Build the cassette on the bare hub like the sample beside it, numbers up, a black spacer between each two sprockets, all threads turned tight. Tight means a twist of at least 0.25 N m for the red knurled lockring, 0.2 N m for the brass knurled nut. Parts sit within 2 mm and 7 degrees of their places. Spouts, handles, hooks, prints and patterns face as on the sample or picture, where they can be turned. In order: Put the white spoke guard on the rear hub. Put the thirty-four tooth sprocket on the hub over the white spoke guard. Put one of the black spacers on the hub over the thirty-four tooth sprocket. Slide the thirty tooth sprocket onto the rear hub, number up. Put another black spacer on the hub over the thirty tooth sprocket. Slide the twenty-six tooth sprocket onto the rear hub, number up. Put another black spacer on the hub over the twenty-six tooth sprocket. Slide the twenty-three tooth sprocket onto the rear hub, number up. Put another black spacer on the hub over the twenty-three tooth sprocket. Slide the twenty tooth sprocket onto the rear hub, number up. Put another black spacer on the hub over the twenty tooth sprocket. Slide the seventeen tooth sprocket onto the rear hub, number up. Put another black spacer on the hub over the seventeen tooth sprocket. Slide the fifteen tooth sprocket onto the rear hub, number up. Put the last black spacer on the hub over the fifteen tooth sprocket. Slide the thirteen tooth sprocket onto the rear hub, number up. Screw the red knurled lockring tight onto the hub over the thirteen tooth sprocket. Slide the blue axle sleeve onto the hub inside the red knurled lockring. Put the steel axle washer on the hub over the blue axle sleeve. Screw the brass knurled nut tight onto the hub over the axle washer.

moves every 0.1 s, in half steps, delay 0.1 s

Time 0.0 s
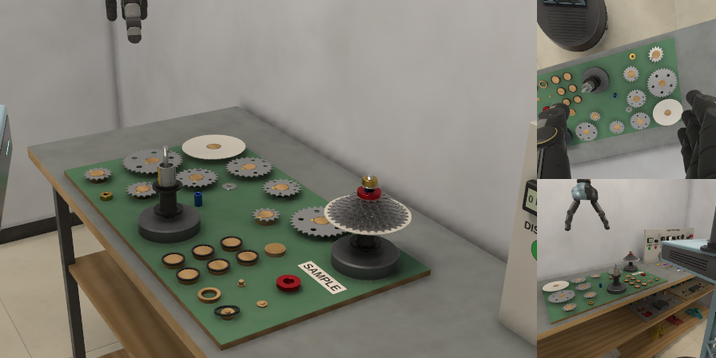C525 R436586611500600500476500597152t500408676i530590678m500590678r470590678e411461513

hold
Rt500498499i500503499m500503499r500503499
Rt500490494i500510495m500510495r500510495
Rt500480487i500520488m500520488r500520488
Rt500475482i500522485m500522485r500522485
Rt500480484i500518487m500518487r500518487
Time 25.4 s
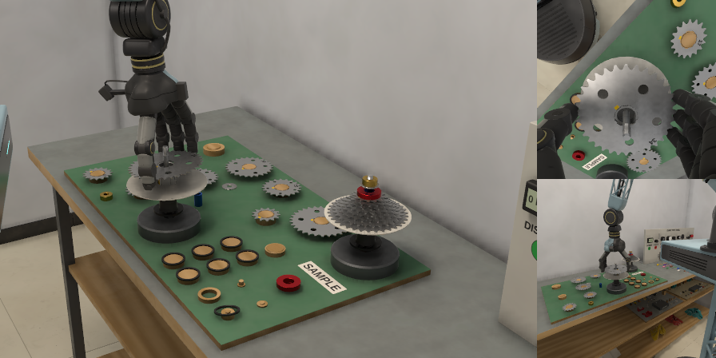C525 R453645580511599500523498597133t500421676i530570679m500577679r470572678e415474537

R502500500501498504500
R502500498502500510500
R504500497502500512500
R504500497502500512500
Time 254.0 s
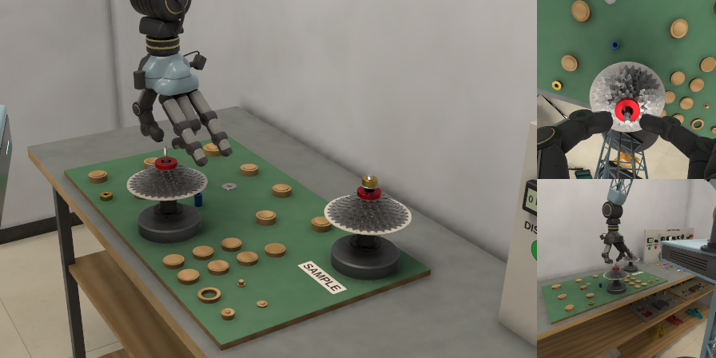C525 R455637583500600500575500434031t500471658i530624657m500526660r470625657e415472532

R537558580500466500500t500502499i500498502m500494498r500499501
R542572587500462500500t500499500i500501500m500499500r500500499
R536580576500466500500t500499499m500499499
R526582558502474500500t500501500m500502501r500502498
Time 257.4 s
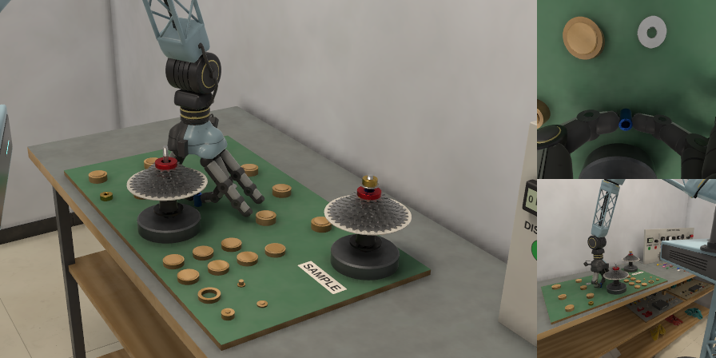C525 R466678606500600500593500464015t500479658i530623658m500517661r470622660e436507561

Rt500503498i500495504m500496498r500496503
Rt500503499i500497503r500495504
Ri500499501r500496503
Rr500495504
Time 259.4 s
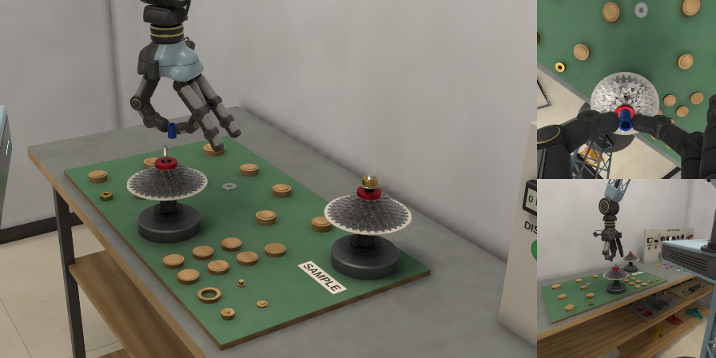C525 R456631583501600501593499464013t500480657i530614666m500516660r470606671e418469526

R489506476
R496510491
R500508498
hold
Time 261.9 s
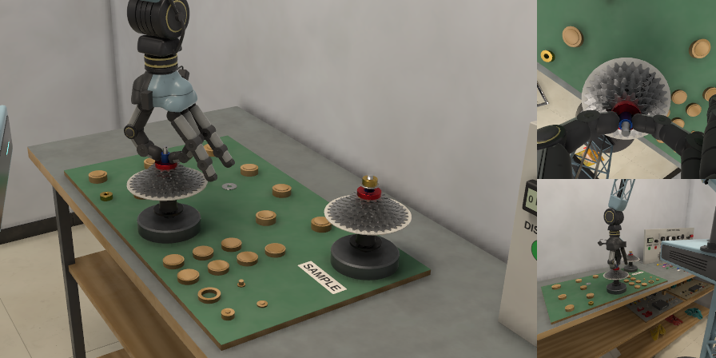C525 R454645580500600500593500464013t500480657i530614666m500516660r470606671e422475534

Rt500501500m500498499
Rt500500499m500499500
Rt500499500m500501500
Rt500499500
Rt500499500m500501500
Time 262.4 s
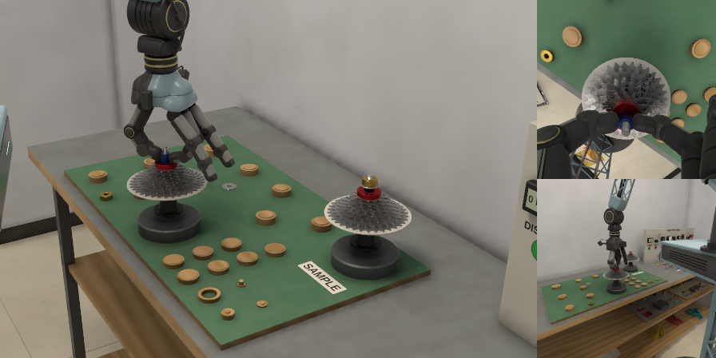C525 R454645580500600500593500464015t500479658i530614666m500517660r470606671e422475534

Rt500498500m500502500
Rt500494501m500506500r500501499
Rt500495500i500506496m500508500r500509494
Rt500497500i500508494m500505500r500514490
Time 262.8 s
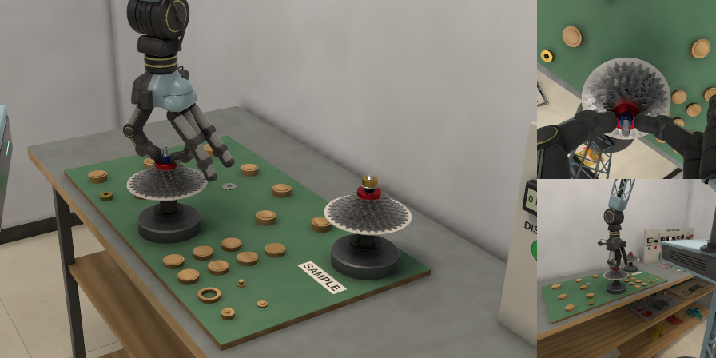C525 R454645580500600500593500464022t500475658i530614666m500521660r470607670e422475534

Rr500514490
Ri500506495r500509493
Rr500505496
R500496500i500503497r500502498
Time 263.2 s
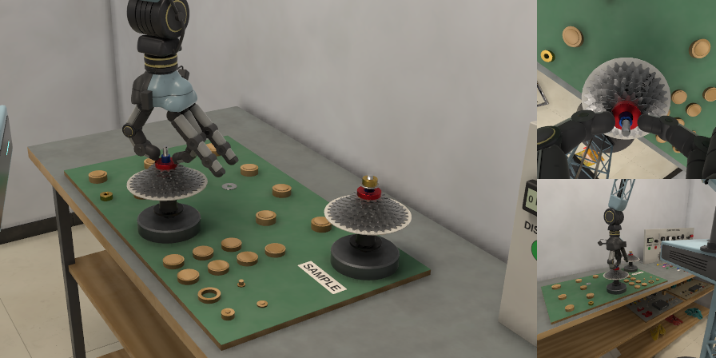C525 R454645580500600500593499464027t500474657i530622659m500524660r470623659e422475534

R500488500r500502498
R500476500t500497500m500504500
R502464500t500496500m500505500r500503497
R505466507500496500500m500504500
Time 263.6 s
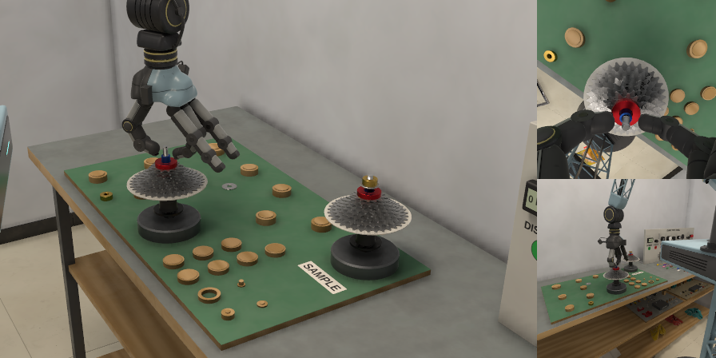C525 R454640580501600500593499464032t500472657i530624657m500527660r470622659e421472531

R512482520500490500500
R523506542500482500500r500504496
R536528566500472500500
R548544586500464500500
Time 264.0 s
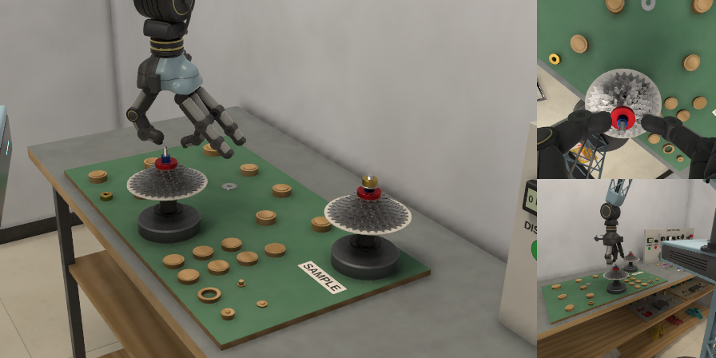C525 R458639586501600500596499473036t500470657i530624657m500529660r470622659e422473531

R557556601500456502500
R561564608500452502500
R563568610502452500500
R558568605502454500500
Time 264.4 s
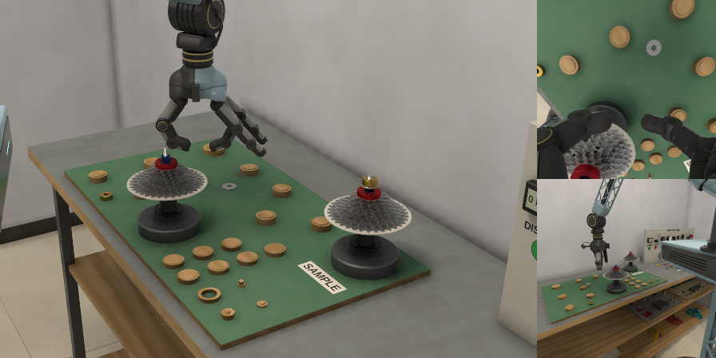C525 R470651608499600499600501505036t500469657i530624657m500529660r470622659e434488544

R551566594502458500500
R542560575504466499500
R529550555504476499500
R518536531504486497500
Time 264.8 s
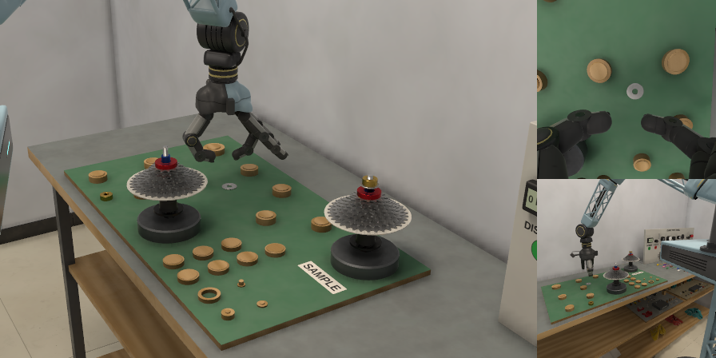C525 R480665627499600499594501534036t500469657i530624657m500529660r470622659e447511557

R509522513
R501512504
hold
R500500500500500500500
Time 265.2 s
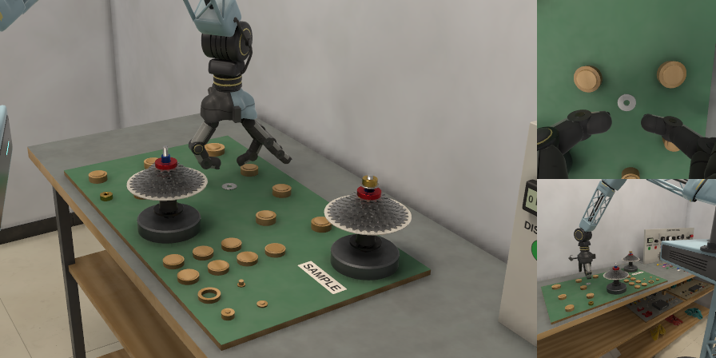C525 R481669629500600500593500537036t500469657i530624657m500529660r470622659e448514558

hold
hold
R500512498
R500524498500498500500
R500538500
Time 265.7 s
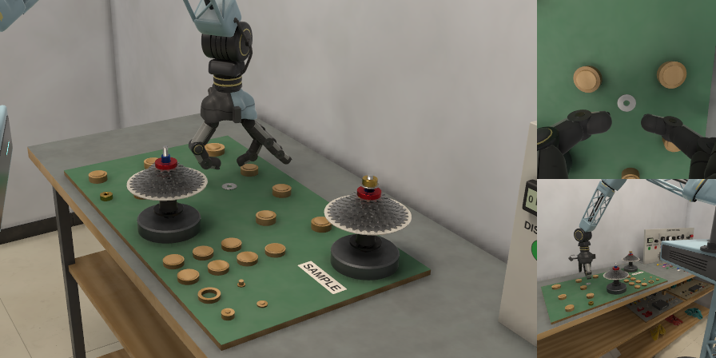C525 R481670629500600500593500537036t500469657i530624657m500529660r470622659e448516559

R500544500502498500500
R500542498
R502532498500498500500
R500520500
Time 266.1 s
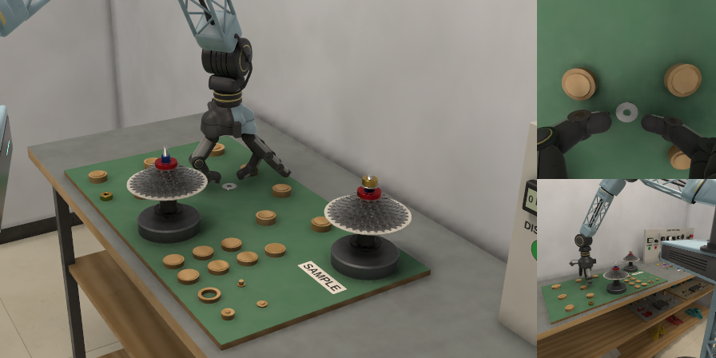C525 R481678629500600500592500538036t500469657i530624657m500529660r470622659e450520561

R500512500
hold
R500502498
hold
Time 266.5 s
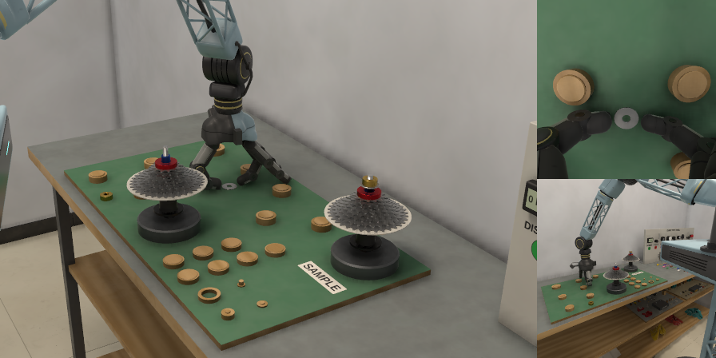C525 R482681629500600500592500539036t500469657i530624657m500528660r470622659e450523562

hold
Rt500504500m500497500r500503498
Rt500507500m500493500
Rt500510500m500490500
Rt500510501m500489501
Rt500501500m500500501
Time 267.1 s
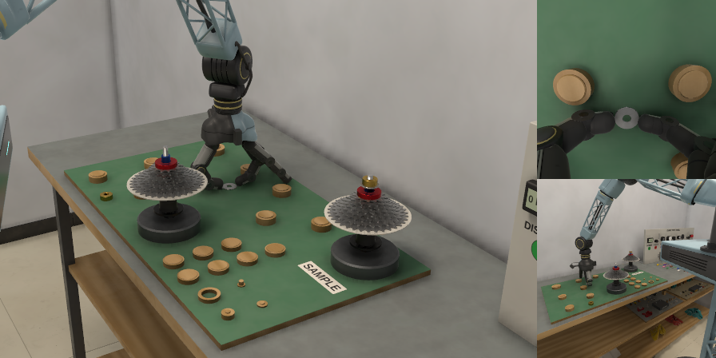C525 R481681629500600500592500539025t500475658i530624657m500523660r470624657e450523562

Rt500498498i500498502m500497498r500498502
Rt500498498i500493506m500496497r500493506
Rt500502499i500493506m500493498r500493506
Rt500503499i500492506m500495499r500492506
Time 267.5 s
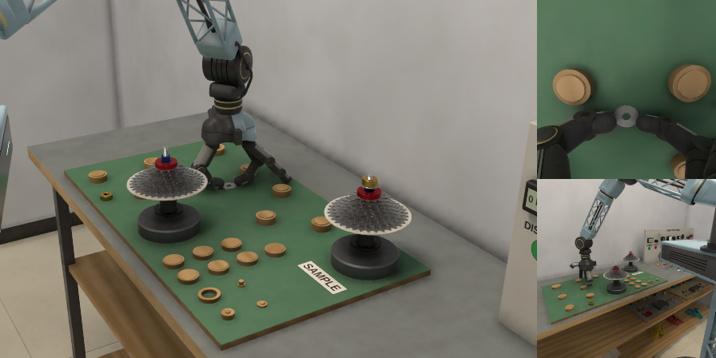C525 R482681629500600500592500539023t500475657i530622659m500522659r470622659e450523562

Ri500492506r500492506
R500502500500500502500i500492506r500492506
R498502498i500492506m500495498r500492506
hold
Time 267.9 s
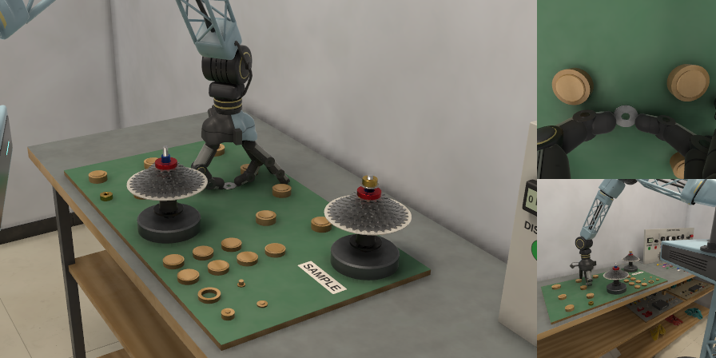C525 R482681629501600501592499539023t500475658i530617663m500521660r470617663e450522562

R498502498i500492505r500492506
R498498500
R498490498i500492505r500492505
R496482499i500492505r500492505
